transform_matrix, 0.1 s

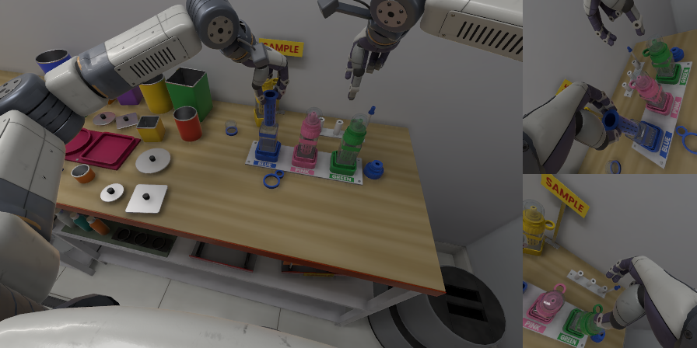R 649 -71 243, 0 0 -100, 100 -2 0, 67, tips 15 6 124, 24 87 125, 6 88 126, -10 40 66, -22 40 60. L 613 110 207, 9 -2 -100, -76 64 -8, 25, tips 15 -25 124, 23 -65 125, 6 -65 125, -10 -42 56, -22 -42 51. Base. Camera 123 17 534, 60 14 -78, 23 -97 0
right matrix: 0.015 1.000 -0.003 0.649 1.000 -0.015 0.000 -0.071 0.000 -0.003 -1.000 0.243; gripper: 0.067; thumb: 0.015 0.006 0.124; index: 0.024 0.087 0.125; middle: 0.006 0.088 0.126; ring: -0.010 0.040 0.066; little: -0.022 0.040 0.060
left matrix: -0.643 -0.761 0.088 0.613 -0.764 0.644 -0.017 0.110 -0.044 -0.078 -0.996 0.207; gripper: 0.025; thumb: 0.015 -0.025 0.124; index: 0.023 -0.065 0.125; middle: 0.006 -0.065 0.125; ring: -0.010 -0.042 0.056; little: -0.022 -0.042 0.051
base: 0.000 0.000 0.000

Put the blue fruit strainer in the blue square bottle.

right matrix: 0.015 1.000 -0.003 0.650 1.000 -0.015 0.000 -0.071 0.000 -0.003 -1.000 0.243; thumb: 0.015 0.006 0.125; index: 0.023 0.087 0.125; little: -0.022 0.040 0.059
left matrix: -0.643 -0.761 0.088 0.614 -0.765 0.644 -0.016 0.110 -0.044 -0.078 -0.996 0.183; gripper: 0.010; thumb: 0.016 -0.035 0.122; index: 0.023 -0.060 0.124; middle: 0.006 -0.061 0.123; ring: -0.011 -0.042 0.057
